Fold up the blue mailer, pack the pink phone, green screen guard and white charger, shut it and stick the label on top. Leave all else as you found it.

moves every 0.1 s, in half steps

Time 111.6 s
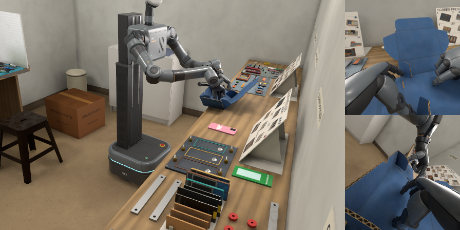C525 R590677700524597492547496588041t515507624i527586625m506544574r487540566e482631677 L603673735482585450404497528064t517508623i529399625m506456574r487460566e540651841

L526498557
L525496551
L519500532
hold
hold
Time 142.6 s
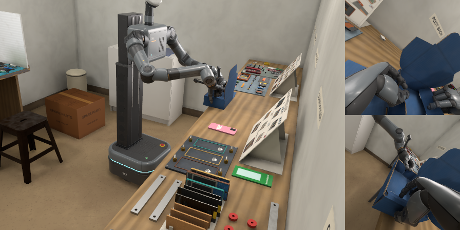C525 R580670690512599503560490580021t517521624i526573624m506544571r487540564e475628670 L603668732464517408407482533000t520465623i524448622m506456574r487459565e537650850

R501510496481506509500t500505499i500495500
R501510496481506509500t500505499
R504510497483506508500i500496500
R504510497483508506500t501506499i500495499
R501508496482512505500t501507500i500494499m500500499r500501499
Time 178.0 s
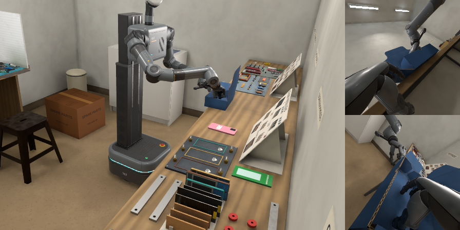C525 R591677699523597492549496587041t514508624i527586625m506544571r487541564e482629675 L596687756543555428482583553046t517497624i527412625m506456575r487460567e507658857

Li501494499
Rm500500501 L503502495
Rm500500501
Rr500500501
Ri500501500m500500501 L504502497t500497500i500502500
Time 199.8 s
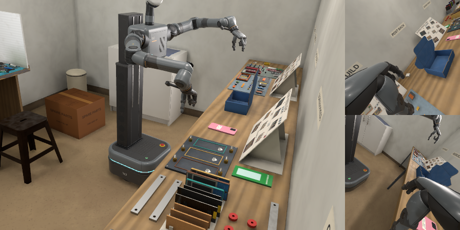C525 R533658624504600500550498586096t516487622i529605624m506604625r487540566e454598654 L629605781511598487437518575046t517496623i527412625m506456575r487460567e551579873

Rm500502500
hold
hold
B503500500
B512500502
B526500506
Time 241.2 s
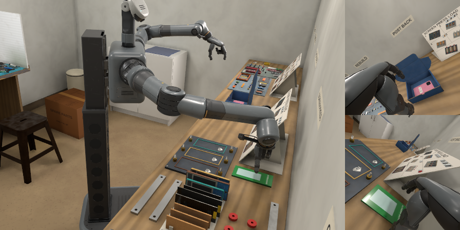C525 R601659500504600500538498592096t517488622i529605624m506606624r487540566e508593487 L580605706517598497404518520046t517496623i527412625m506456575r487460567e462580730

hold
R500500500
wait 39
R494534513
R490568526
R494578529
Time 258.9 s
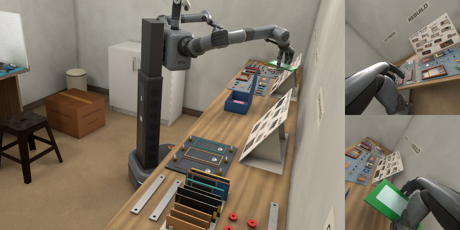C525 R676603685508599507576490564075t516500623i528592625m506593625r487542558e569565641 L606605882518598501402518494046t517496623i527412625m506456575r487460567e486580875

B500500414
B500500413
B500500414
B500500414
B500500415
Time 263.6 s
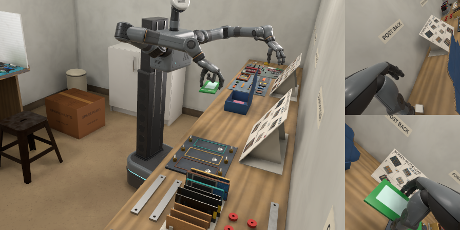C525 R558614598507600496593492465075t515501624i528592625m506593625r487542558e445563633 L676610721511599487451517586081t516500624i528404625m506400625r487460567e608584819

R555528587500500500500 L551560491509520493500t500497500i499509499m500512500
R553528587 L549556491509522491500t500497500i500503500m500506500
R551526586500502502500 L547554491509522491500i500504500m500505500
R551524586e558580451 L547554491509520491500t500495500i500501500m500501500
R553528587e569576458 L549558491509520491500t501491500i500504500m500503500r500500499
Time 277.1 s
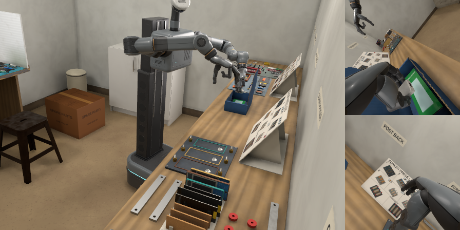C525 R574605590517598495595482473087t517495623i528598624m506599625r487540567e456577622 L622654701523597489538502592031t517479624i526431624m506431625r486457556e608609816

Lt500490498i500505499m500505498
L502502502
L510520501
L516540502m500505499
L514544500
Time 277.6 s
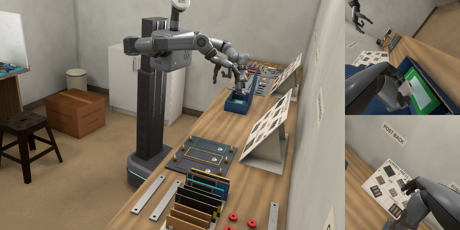C525 R574605590517598495595482473087t517495623i528598624m506599625r487540567e457577621 L624659702523597489538502592032t517479623i526431624m506431624r486457556e607611816

L508538499
L502536500
R498500500 L498538500
L498532500
L500526502
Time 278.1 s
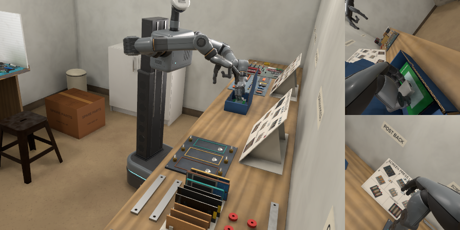C525 R574605590517598495595482473087t517495623i528598624m506599625r487540567e457577621 L625669702523597489538502592032t517479623i526431624m506431625r486457556e606615815

R500500500 L500522500
L500516500
L500508500
hold
hold
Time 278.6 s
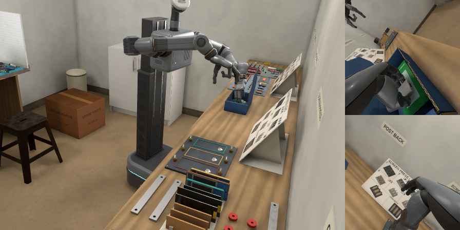C525 R573605590517598495595482473087t517495623i528598624m506599625r487540567e457577621 L625673702523597488538502592032t517479623i526431624m506431625r486457556e605617815

Lt501492499i500504500m500504499
Lt500497500i500501500m500501500
Lt500501500i500499500m500499500
Lt500501500i500498500
Lt500502500i500498500m500498500
Lt500502500i500497500m500497500
Lt500504500i500495500m500496500
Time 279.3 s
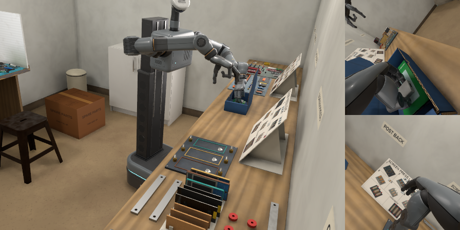C525 R574605590517598495595482473087t517495623i528598624m506599625r487540567e457577621 L625673702523597488538502592037t516482624i526429625m506429625r486457556e605617815

Lt500502500i501495500
Li500495500
hold
hold
hold
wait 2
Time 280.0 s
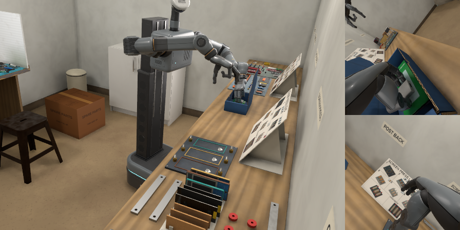C525 R574605590517598495595482473087t517495623i528598624m506599625r487540567e457577621 L625673702523597488538502592043t516484624i526423625m506426625r486457556e605617815

L500496500i500501500
L500476500
L498450500m500498500r500501503
L494426503t500499500r500502506
L492414503r500502507
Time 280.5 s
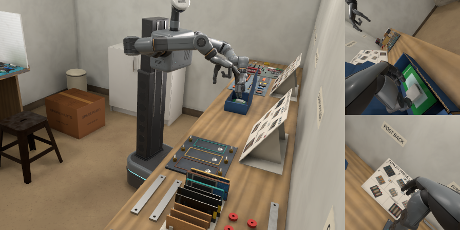C525 R574605589517598495595482473087t517495623i528598624m506599625r487540567e457577621 L624660702524596488538502592043t516483624i526424625m506424625r487459560e606612816

L490408503r500502506
L490406503r500501505
L489400506
L487396506
L485394506
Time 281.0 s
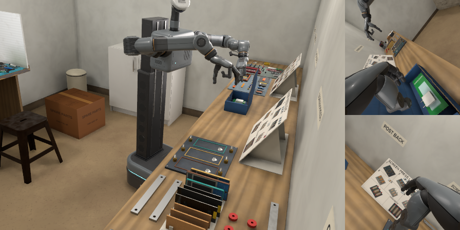C525 R574605589517598495595482473087t517495623i528598624m506599625r487540567e457577621 L622636703524596488538502592043t516483624i526424625m506424625r487460566e608600818

L489394506
L503396510500498500500
L520406515500496502500
L533430518497484505500e495466507
L541456516495472509500
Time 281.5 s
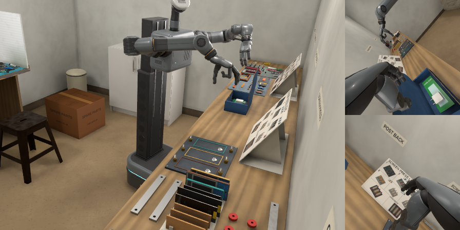C525 R574605589517598495595482473087t517495623i528598624m506599625r487540567e457577621 L625610707523597489530504595043t516483624i526424625m506424625r487460566e609591818

L549476517493466509500
L557486518493464509500
L566492521493464509500
L570494522493464509500
L572498524493464509500
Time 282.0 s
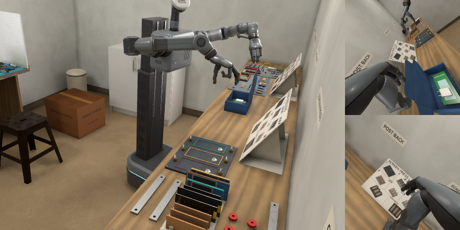C525 R574605590517598495595482473087t517495623i528598624m506599625r487540567e457577621 L642606712517598489496512599043t516483624i526424625m506424625r487460566e605587822

L572496524493464509500
L572496522493464509500
L572496522493464509500
L572496522493464509500
L572498522493466507500
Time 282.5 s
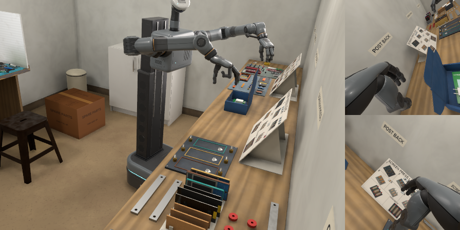C525 R574605590517598495595482473087t517495623i528598624m506599625r487540567e457577621 L661605719511599487462516591043t516483624i526424625m506424625r487460566e605586823

L570498522493466507500
L566496523493466507500
L540498514497478505500
hold
L500500500
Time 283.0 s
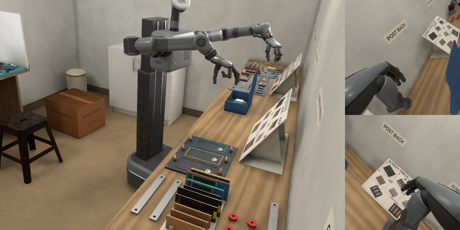C525 R574605590517598495595482473087t517495623i528598624m506599625r487540567e457577621 L672605722510599486445517581043t516483624i526424625m506424625r487460566e606588821

hold
B499500500
R502500502 B492500509
L498500502 B480500526
R499496506 L495496509 B468499547
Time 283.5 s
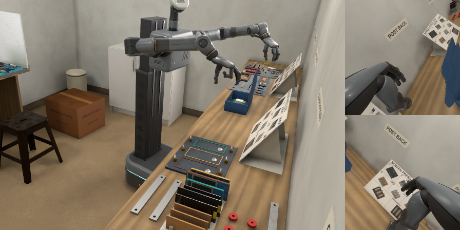C525 R577606595517598496596483477087t517495623i528598624m506599625r487540567e457578622 L669606732510599487441516579043t516483624i526424625m506424625r487460566e601588826

B459498561
L494494513 B454497566
R499498504498500500500 B454497562
R499502496 B461498552
B471499536
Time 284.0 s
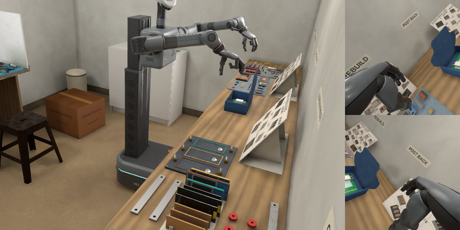C525 R587604630518598499598482500087t517495623i528598624m506599625r487540567e466578627 L646605784514598489425518564043t516483624i526424625m506424625r487460566e560587859

R503504490 L505502491 B485499518
L507504493
R505506493 L509506493
hold
hold
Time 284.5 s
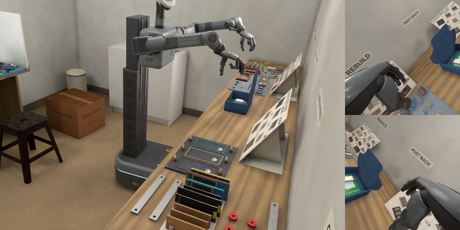C525 R588605631517598500598483501087t517495623i528598624m506599625r487540567e466578629 L645606786513599489424517563043t516483624i526424625m506424625r487460566e554588862

hold
hold
hold
hold
hold
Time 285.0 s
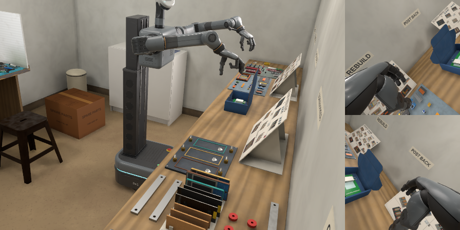C525 R588605631518598500598482501087t517495623i528598624m506599625r487540567e466578629 L645605786513599489424517563043t516483624i526424625m506424625r487460566e554588862

B500500500
Lt500501500i500498501m500501499
Lt500508501i501490502m500513493
Lt500519501i502480501m500526478
Lt500525499i502478499m500530459
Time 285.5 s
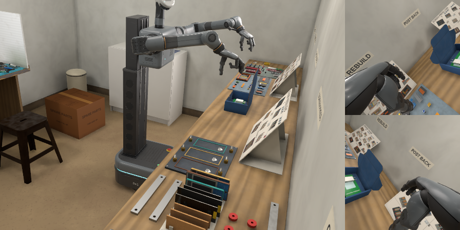C525 R588605631518598500598482501087t517495623i528598624m506599625r487540567e466578629 L644605786513599489424517563052t516495625i527410627m506443611r487460566e554588862

Lt501522497i502481497m500520461
Li501489498m500507476
Lm500501489
Lt500503499m500500495
hold
hold
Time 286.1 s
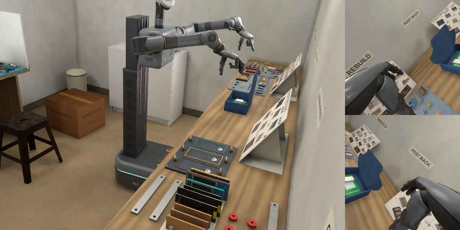C525 R587605631518598500598482501087t517495623i528598624m506599625r487540567e466578629 L644605786513598489424517563071t517513622i529395624m506456575r487460566e554588862

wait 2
Rm500499500
Rt500498500i500502500m500486498
Rt500496500i500505500m500460484
Rt501494499i501506499m500452465
Rt500495499m500462455
hold
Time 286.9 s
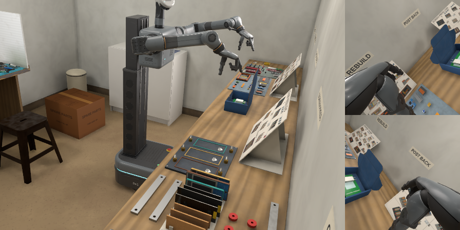C525 R587605631518598500598482501071t517489622i529604624m506549593r487540567e466578629 L644605786513598489424517563071t517513622i529395624m506456575r487460566e554588862

hold
Rt500499500i500501500m500498494
hold
hold
hold
hold
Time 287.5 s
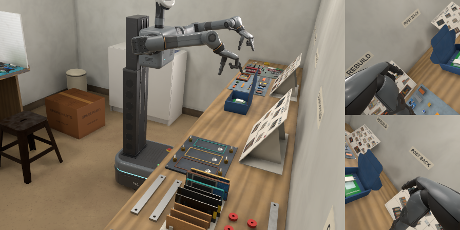C525 R587605631518598500598482501071t517487622i529606624m506543575r487540567e466578629 L644605786513598489424517563071t517513622i529395624m506456575r487460566e554588862

R514512500514504500500t500504501i499493501 L497498454500496500500t500491502i500506501
R528522500530508498500t500510502i499488502 L495496408500492500500t500485502i499511501
R536530497536508499500t500515502i498485501 L498496385500490500500t500482502i499514501
R536532495536508499500i499487500 L498498383500490502500t500487500i499512500
R532530499534510497500i499489499 L494496388500490502500t500489500i499511500
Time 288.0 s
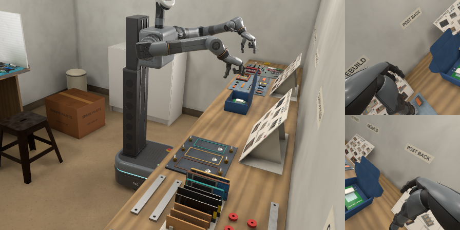C525 R594610632519596522598483491050t517500625i527590625m506543575r487540567e473584627 L644605765513599490420516557047t517496624i528410625m506456575r487460566e566594851

R531526502534510497500i499489500 L493494392500490500500t500488500i499511500
R531526502536510497500t500503498i499488500 L493494392500490500500t500485500i499511500
R533530501536510497500t500507499i499488500 L494496390500490500500i499511500
R532532499534508499500t500509500i500495500 L496498389500490500500t500492500i499511500
R532530499534508499500t500510500i500495500 L496498389500490500500t500503500i500503500m500500499e533488406
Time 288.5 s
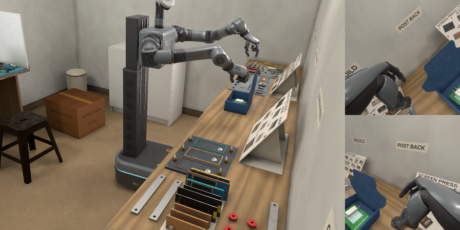C525 R602617633523585548597486478035t517507624i526574625m506543575r487540567e480593627 L642604738513599492415515550023t517480624i526425625m506456575r487460566e580596827

R533528503534510497500t500510500 L495496392500490500500t500497499i499507499m500500498r500500499
R531530504534510497500t500509500 L493494392500490500500t500499500i500502500m500500499r500500501
R531530504534510497500t500498500 L493496392500490500500i500504499r500499500
R531532504536510497500t500502499i499494499m500500499r500500499e527532508 L495496392500490500500t500493499i499507498m500500499r500500499
R533532503536508497500t500502500i500499500m500501500r500500501 L497496391500492500500t500499500i500501500m500500501r500500501
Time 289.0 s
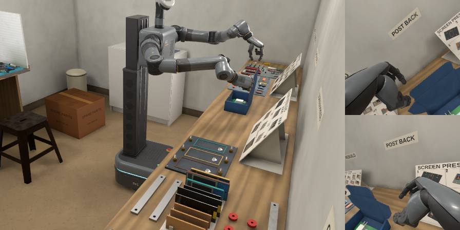C525 R612625635530562572594494466024t517516624i526570625m506543575r487540567e487603629 L641603705512599495410513541016t517477624i525433624m506456574r487459566e585591799

R529528504532508499500t500506500r500500501 L496496400500492500500i500498501r500500501
R517518504520506499500t500502500i500501500r500500501 L497498438r500500501
R506504501t500506499i499495499m500500499r500500498 L499498480498498498500
Rt500502500i500501500m500499500r500500499
Rt500501500
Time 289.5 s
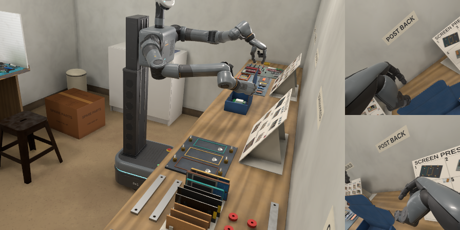C525 R617629636534550580592499462015t517523623i525566624m506544574r487540566e491608631 L640602691513599495408514537017t517477624i526431625m506456575r487460567e582588784

Rm500500501r500500501
hold
R497500496 L499500496
R497498496 L500500498
hold
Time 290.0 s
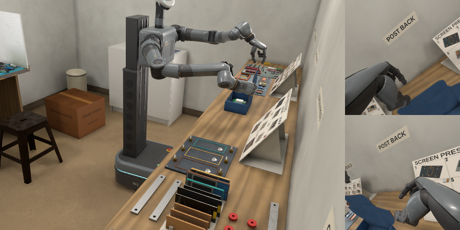C525 R616629635534550580592499462018t517522623i526570625m506544575r487540567e491608631 L641602690513599495408514537017t517477624i526431625m506456575r487460567e582588784

hold
hold
L500524500500500502500
L498548500503500504500
L498560502503500506500
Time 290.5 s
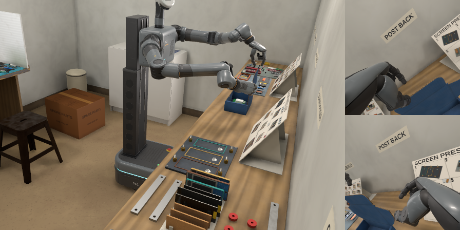C525 R616629635534550580592499462018t517522623i526570625m506544575r487540567e491608631 L640607691511599496408512538017t517477624i526431625m506456575r487460567e582591784

L498556502501500506500t500496500i500503500
L498550502501500504500t500494500i500505500e501516510
L498538500i500505500
L498520502502500502500t500495500i500506500
L498508500t500496500i500506500
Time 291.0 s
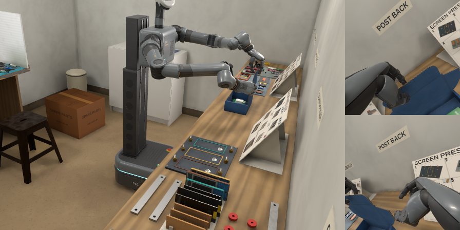C525 R616629635534550580592499462018t517522623i526570625m506544575r487540567e491608631 L640619691508600496408509538009t517472624i525436625m506456575r487460567e583595786

Lt500496500i500506500
Lt500496500i500506500
Lt500496500i500506500
Lt499496500i499506500
L506500499t499495500i499506499
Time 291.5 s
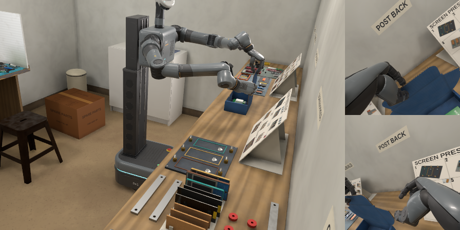C525 R616629635534550580592499462018t517522623i526570625m506544575r487540567e491608631 L640619691508600497408508538000t517465624i524445626m506456575r487460567e583595785

L510500497498500498500t500495500
L513502494495500493500t500499499
L515504494494500485500t501495498i499507498m500500499r500500499
L508506497490500475500t501490496i499512495m500500497r500500497
L498510502488500469500t502487496i499514494
